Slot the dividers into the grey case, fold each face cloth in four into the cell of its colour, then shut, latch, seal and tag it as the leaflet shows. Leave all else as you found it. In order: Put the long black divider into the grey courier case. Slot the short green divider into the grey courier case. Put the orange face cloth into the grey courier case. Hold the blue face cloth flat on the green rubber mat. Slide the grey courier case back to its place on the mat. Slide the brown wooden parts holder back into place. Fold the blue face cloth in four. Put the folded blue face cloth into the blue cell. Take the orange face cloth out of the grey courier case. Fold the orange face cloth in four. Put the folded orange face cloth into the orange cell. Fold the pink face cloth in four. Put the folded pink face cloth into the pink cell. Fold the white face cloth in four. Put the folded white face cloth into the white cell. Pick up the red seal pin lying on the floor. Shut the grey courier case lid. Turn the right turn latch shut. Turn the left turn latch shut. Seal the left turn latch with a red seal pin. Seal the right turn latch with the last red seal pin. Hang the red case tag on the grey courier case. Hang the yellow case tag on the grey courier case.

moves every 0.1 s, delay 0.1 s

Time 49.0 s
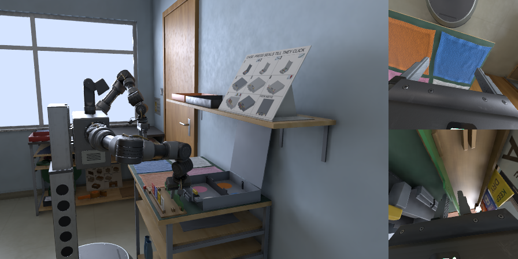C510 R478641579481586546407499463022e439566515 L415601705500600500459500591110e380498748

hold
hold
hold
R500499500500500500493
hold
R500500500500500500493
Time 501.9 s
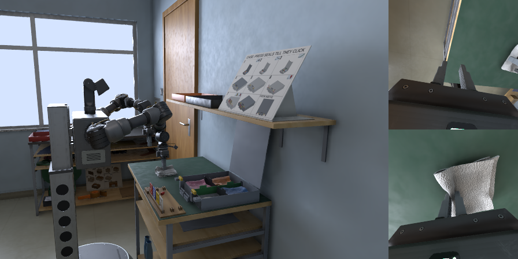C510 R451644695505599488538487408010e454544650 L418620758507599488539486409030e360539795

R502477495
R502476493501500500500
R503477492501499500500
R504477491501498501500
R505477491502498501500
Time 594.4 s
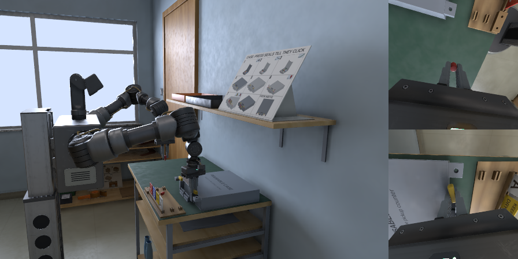C510 R500632572500600500423500436012e492538516 L458612652502600495407500462014e407521688

R500500499500482500500
R500500499500482500500
R500500500500483500500
R500500500499483500500
R500500500499482500500
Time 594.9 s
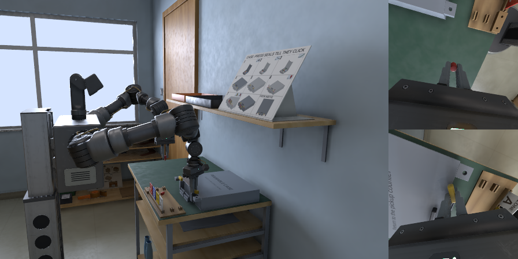C510 R501632572500600500446500416012e491536517 L458612652502600495407500462014e407521688

R500500500500482500500
R499500500500483500500
R499500500500483500500
R499500500500482500500
R499500500500483500500
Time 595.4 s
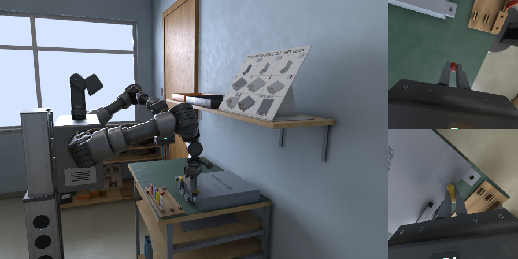C510 R501632573500600500471500404012e491535518 L458612652502600495407500462014e407521688

R499500500500483500500e498495504
R499500500500483500500
R499500500500483500500
R499500500500483500500
R499500500500482500500
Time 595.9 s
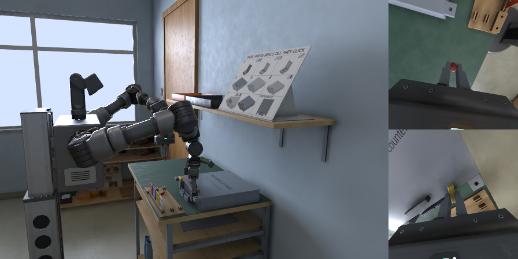C510 R501632573500600500500500400012e490533519 L458612652502600495407500462014e407521688

R499500500500482500500
R499500500500483500500
R499500500500485500500
R499500500500487500500
R499500500500490500500
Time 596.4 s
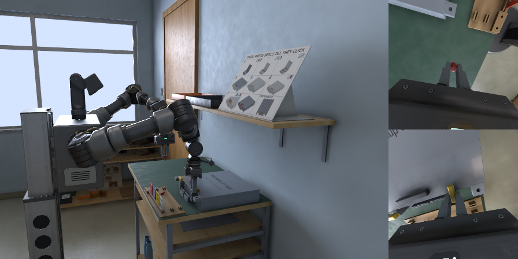C510 R501632573500600500529500404012e489532520 L458612652502600495407500462014e407521688

R499500500500494500500
R499500500500497500500
hold
hold
R499500500500498500500
R499500500500496499500
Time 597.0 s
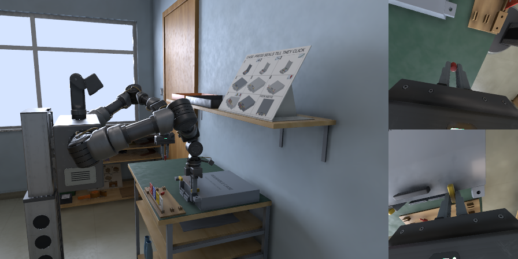C510 R501632574500600500536500407012e489531520 L458612652502600495407500462014e407521688

R499500500500496499500
R499500501500496500500
hold
R500500500500501500500
R500500500500501500500
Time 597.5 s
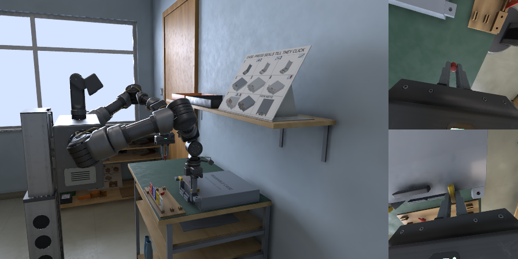C510 R501632574500600500540500408012e489531520 L458612652502600495407500462014e407521688

hold
hold
hold
R500500500500499500513
hold
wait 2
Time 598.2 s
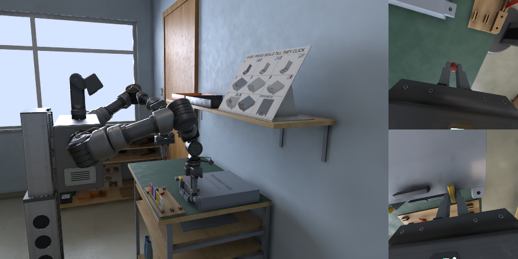C510 R501632574500600500538500408025e489531520 L458612652502600495407500462014e407521688

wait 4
R500499499
hold
hold
hold
R500497500500499500500 L500500501501500500500
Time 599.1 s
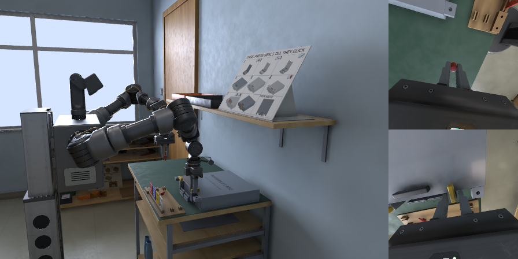C510 R501632573500600500539500408025e489531520 L458612652502600495407500462014e407521688

R499493501 L499500502
R498488503500497500500 L499500503502500501500
R497485505500494500500 L498501505503500501500
R496486509500489500500 L499501506503500501500
R495490513500486500500 L499502507502500501500
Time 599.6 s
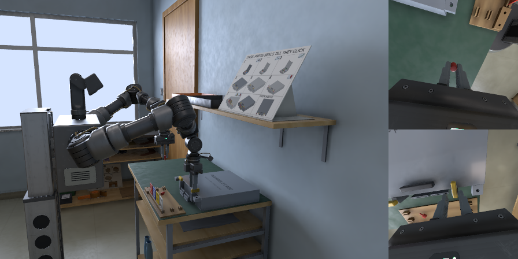C510 R500626575500600500547500412025e487527521 L457612654501600499407500462014e408520687

R493494517500483500500 L499502508
R493496518500481500500 L498502508
R492496518500481500500 L498502508
R492496517500481500500 L499502508
R492497518500481500500 L499502508
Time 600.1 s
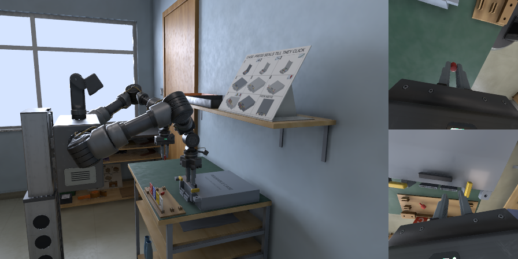C510 R496624584500600500571500429025e485525528 L457613658500600500407500462014e407521688

R493497518500481500500 L499502507
R492497518500481500500 L499502507
R492497518500481500500 L499501508
R492499517500481500500e490495518 L499501508
R493500517500481500500 L499502507
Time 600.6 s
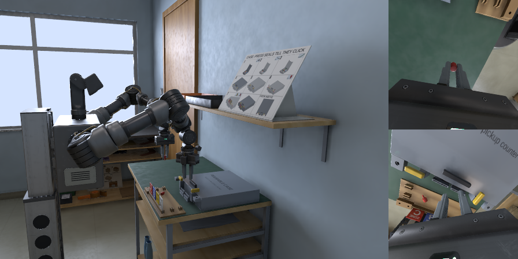C510 R492622593500600500591500458025e481524537 L456614662500600500407500462014e406522690

R493501518500482500500 L499502506
R492502518500482500500 L499502506
R493503517501481500500 L499502507
R493503517501481500500 L499502507
R492503517500481500500 L500502506
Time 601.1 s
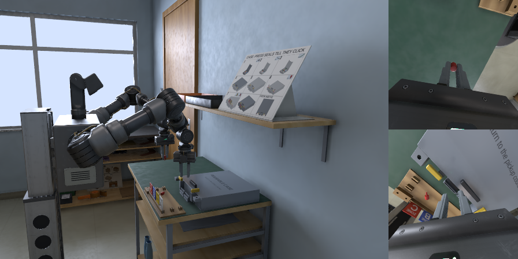C510 R489623602500600500600500491025e476523546 L456615666500600500407500463014e404523691

R492503517500481500500e495508515 L500502506
R492503517500481500500e497511513 L499502507
R493503517500482500500e497512513 L500501506
R493502515500484500500e495508513 L500501505
R495502513500486499500e495506511 L499501505
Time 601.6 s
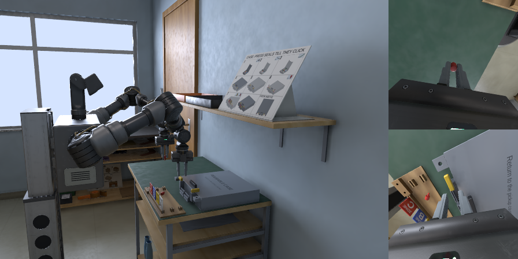C510 R484625612500600500596500527025e472528555 L456616669500600500407500462014e403524693

R496501509500490499500e497505507 L499501504
R497501506500494500500e500506504
R499501503500497500500
R500500501
L500500500
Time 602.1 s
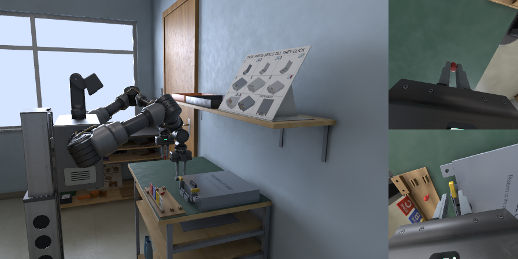C510 R483625615500600500593500537025e471530557 L455617670500600500407500462014e403524693

hold
hold
R500501499
R500502499
R500505499
R500507500500500501500
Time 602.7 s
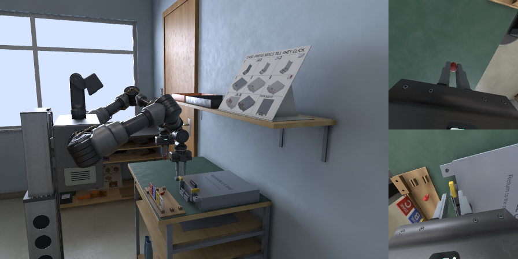C510 R483626614501600500593499537025e472530557 L455617670500600500407500462014e403524693

R500509500
R501510499
R501509498
R501507499
R500505499
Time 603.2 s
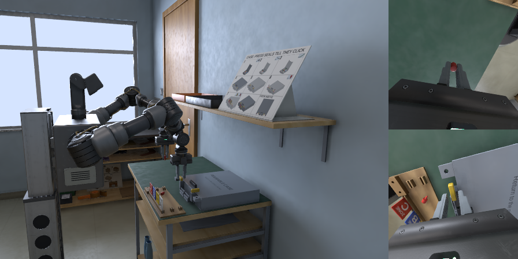C510 R483630614500600500593500537025e473533557 L455617670500600500407500462014e403524693

R500504500
hold
hold
hold
R499499499501500500496
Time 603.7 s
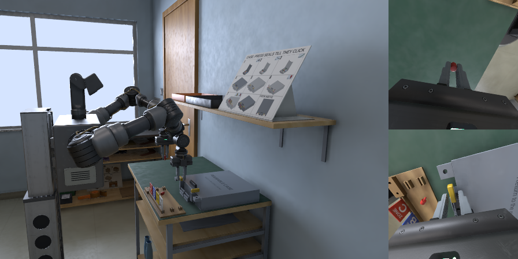C510 R483632614500600500593500537025e473534558 L455617670500600500407500462014e403524693

hold
R500500500500500500500
hold
R500500500500500500496
hold
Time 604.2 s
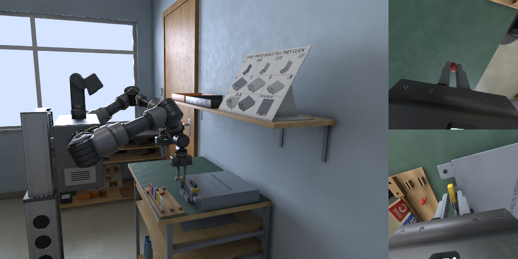C510 R483632614500600500593500537017e473534557 L455617670500600500407500462014e403524693

R500500499500500500496
R500500500
R500500500500500500497
hold
R499500500500500500497
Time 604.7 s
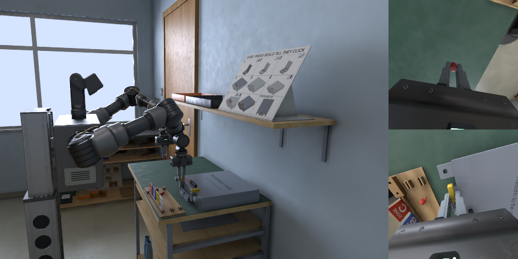C510 R483632614500600500593500537012e473534557 L455617670500600500407500462014e403524693

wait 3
R499500500500502500500
R500500500500504500500
R500500500500507500500
R500500500500510500500
R500499500499513500500
R500499500499515500500
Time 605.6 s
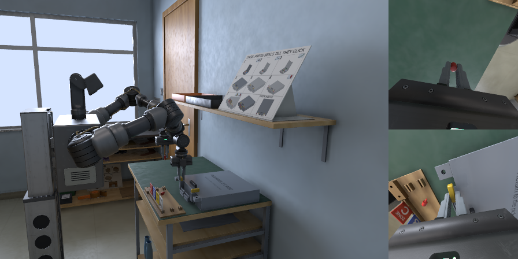C510 R483632614500600500596500529012e474535557 L455617670500600500407500462014e403524693

R500499500500516500500
R500499500500517500500
R500499500500517500500
R500499500500517500500
R500499500500516500500
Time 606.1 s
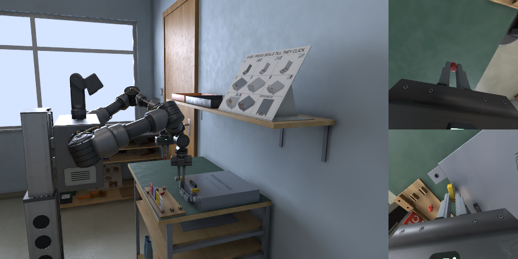C510 R484632614500600500600500498012e475537557 L455617670500600500407500462014e403524693

R500499500500516500500
R501499500500516500500
R501499500500517500500
R501500500500517500500
R501500500500516500500
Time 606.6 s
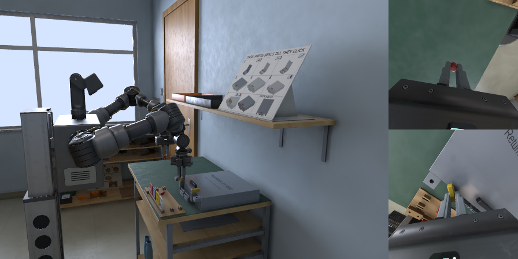C510 R484632614500600500595500470012e476539556 L455617670500600500407500462014e403524693

R501500500500516500500
R501500499500516500500
R501500499500516500500
R501500499500517500500
R501500499500517500500
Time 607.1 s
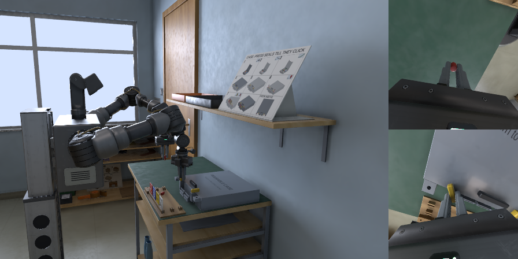C510 R484632614500600500585500447012e477541556 L455617670500600500407500462014e403524693

R501500499500516500500
R501500499500516500500
R501500499500516500500
R501500499500516500500
R501500499500517500500
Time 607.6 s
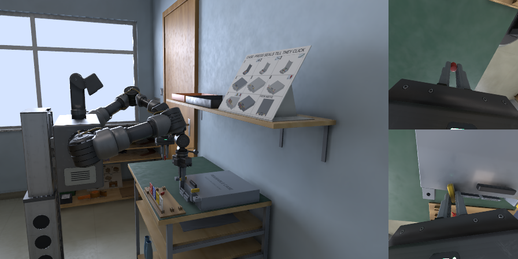C510 R485632614500600500564500423012e478543556 L455617670500600500407500462014e403524693

R501500499500517500500e500498499
R501500499500516500500e499494498
R501500499500514500500
R501500499500512500500
R501500499500509500500
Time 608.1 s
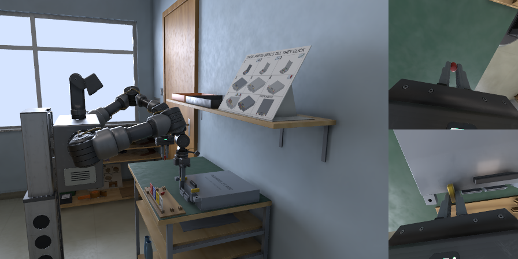C510 R485632614500600500543500410012e478543555 L455617670500600500407500462014e403524693

R501500499500506500500
hold
hold
R501500499500501500513
hold
hold
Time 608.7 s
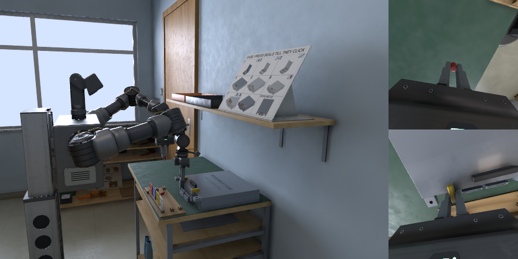C510 R485632613500600500536500407012e478543555 L455617670500600500407500462014e403524693

hold
hold
hold
hold
R500497500500500500503
R499494500
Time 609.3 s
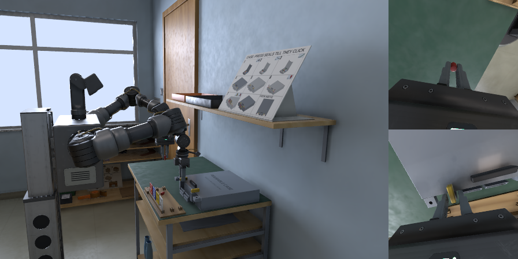C510 R485631613500600500535500406028e478543555 L455617670500600500407500462014e403524693

R498490499500498499500
R496487498500496499500
R493487496501493499500
R489490494502490499500
R486494491502487498500
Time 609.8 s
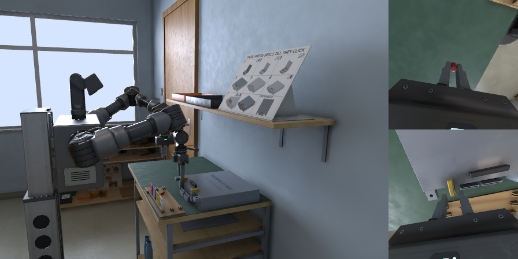C510 R482626612501600501543501410028e479538552 L455617670500600500407500462014e403524693

R485497489502486498500
R483500489502485498500
R482500489502484498500
R482500488501484498500e502492491
R482501488501485498500e502492491
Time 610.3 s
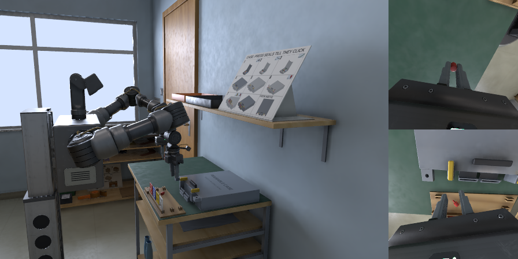C510 R474625607504600505564501423028e481536547 L455617670500600500407500462014e403524693

R483503489502486498500
R483506489502486499500
R484511489501487499500
R485516489501489499500
R486519490501490499500
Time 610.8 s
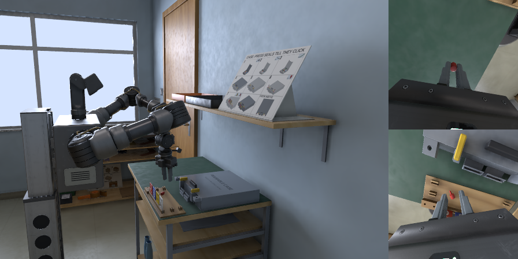C510 R465630600506599510582501443028e483536542 L455617670500600500407500462014e403524693

R486519490501490499500
R487518491501491499500
R490514492501493499500
R493510495501495499500
R495506496
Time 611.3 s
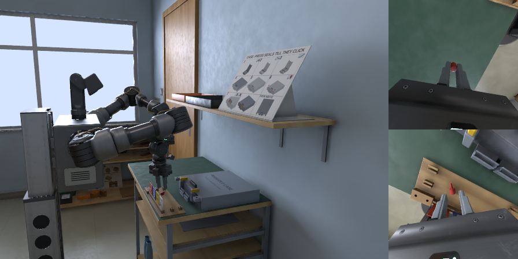C510 R459638596506599512589500455028e485540542 L455617670500600500407500462014e403524693

R498503498500499500500
R499501499
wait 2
R500500500500500500497
R500501500
R500503500
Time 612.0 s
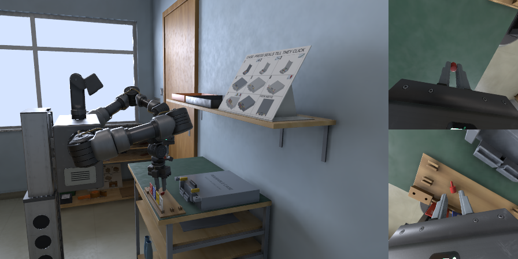C510 R459639595506599512590500456028e485542542 L455617670500600500407500462014e403524693

R500504501
R501505501
R501506500
R500506500500499500500
R500506500
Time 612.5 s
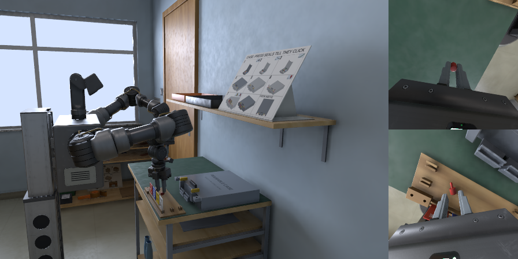C510 R459642596506599512590500457025e485544543 L455617670500600500407500462014e403524693

R501506500
R501506500
R500506500
R500506500
R500505501
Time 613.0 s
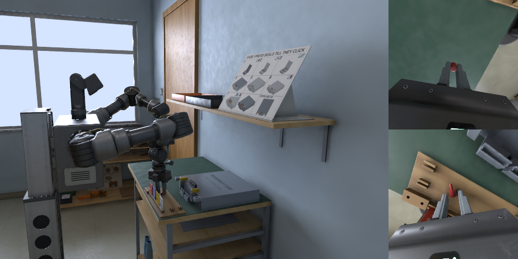C510 R459645596506599512590500457025e486546543 L455617670500600500407500462014e403524693

R500504501
R500502500
R500501500
hold
R500500500
hold
R500500500500500500494
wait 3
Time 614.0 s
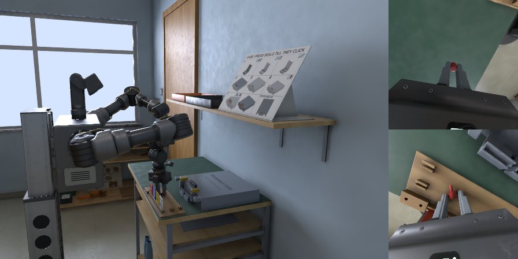C510 R459646596506599512590500457025e486548544 L455617670500600500407500462014e403524693

hold
R500500500500500500494
hold
R500500499500500500495
hold
R500500500500500500495
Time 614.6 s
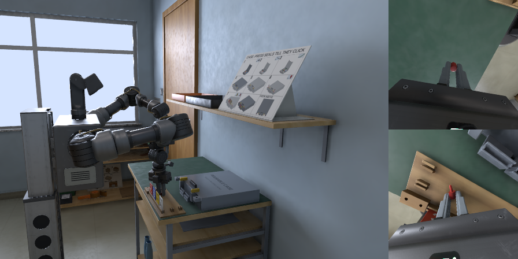C510 R459646596506599512590500457015e486548544 L455617670500600500407500462014e403524693

hold
R500500500
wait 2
R500497500
R500492499
R500484498
R501478497e498479494
